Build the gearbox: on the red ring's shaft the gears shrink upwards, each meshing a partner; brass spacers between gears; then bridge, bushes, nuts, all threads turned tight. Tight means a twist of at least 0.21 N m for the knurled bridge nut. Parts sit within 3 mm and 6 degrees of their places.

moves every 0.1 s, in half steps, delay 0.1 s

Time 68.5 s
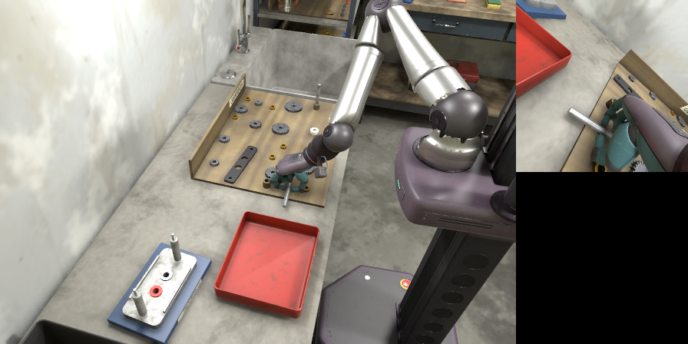C543 R523709457500600500403500523009t518529606i518562608m507545563r490542556l478542551e583603514

R502480498i500502500m500499503r500499502l501499502
R502474498m500499506r500499504l500499503
R502470500i500501500m500500506l501498506
R502472500m500500506r500499506l500499504
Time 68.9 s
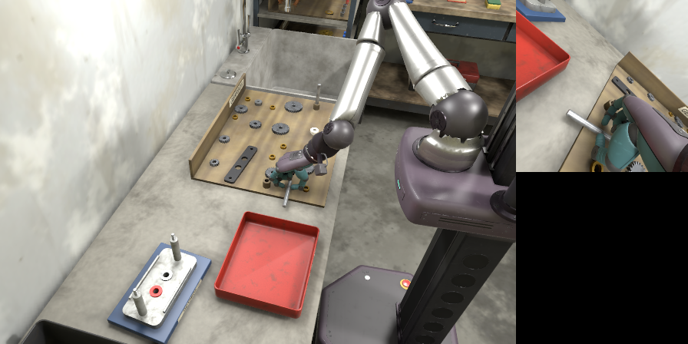C543 R523706456500600500403500523008t518531606i518563608m507544567r490541559l478541553e584598513

Rm500499505
Rm500499504r500500504l500500502
Rr500500502
Rr500500502l501500502
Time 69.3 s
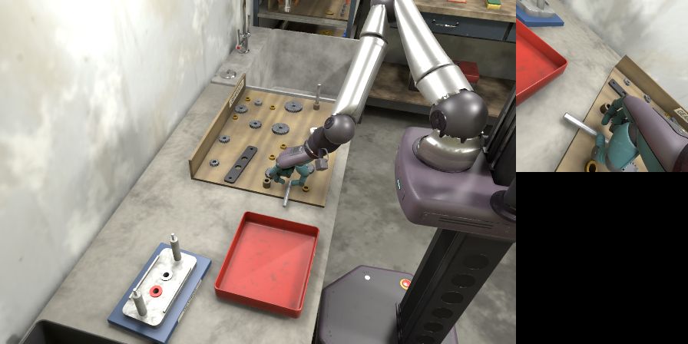C543 R523703457500600500403500523008t518531606i518563608m507543574r490540565l478539558e584595512

hold
R502498496504500500500t500498501i500502500
R501498490514500497500l500500501e463500486
R499498484524498494500t500498500e438498474
R499500480528498494500e421498463
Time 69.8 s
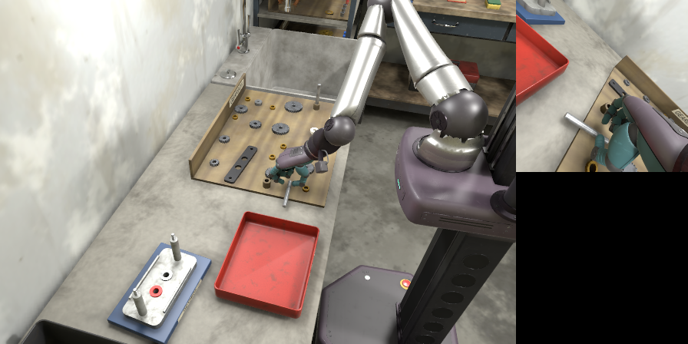C543 R523703456502600507403500523010t518529607i518565608m507543574r490540566l479539559e579595510

R499500478530498494500e415496455
R499500480530498494500e415498449
R499500480530498494500e416502445
R499500480530498494500e420506443
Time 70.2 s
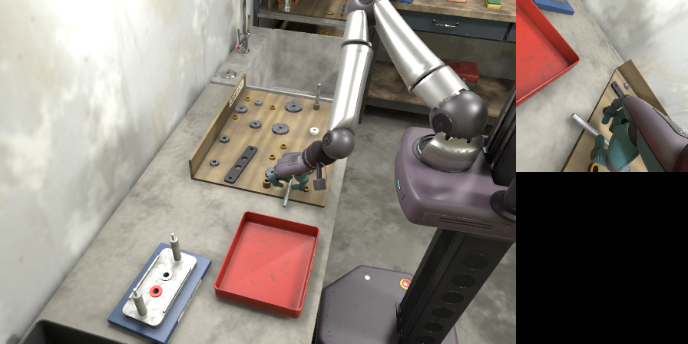C543 R522703453505597525402500522011t518529606i518565608m507543574r490540566l479539559e564595501

R499500478530498494500e424510441
R499500480532498492500e426512439
R499500480532498492500
R499500480530498492500
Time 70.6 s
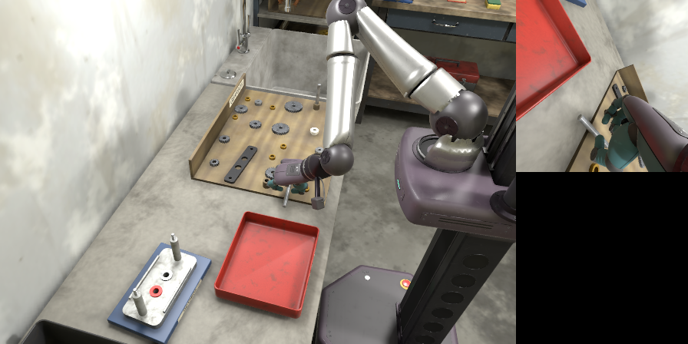C543 R522703450509590543402500520011t518529606i518565608m507543574r490540566l479540559e551597490

R499502482526498494500
R501506490
R502510498508500499500
R502510502
